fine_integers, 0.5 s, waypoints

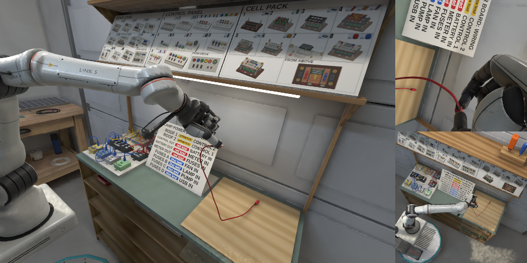R 497 -545 381, 36 -72 -59, 75 60 -27, 0, tips 24 52 154, 27 79 156, 9 64 89, -15 61 79, -31 59 72. Base. Camera 6 -764 662, 77 49 -40, 56 -83 6
49702,-54482,38094,8608,21517,-7864,0,2412,5160,15407,2668,7930,15620,909,6417,8852,-1471,6121,7947,-3124,5925,7241,0,0,0

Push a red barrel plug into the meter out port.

38216,-52867,45439,8813,22652,-10438,0,2641,6281,14880,2814,6989,15177,910,6369,8913,-1507,6172,7905,-3042,5898,7298,-5,6,0
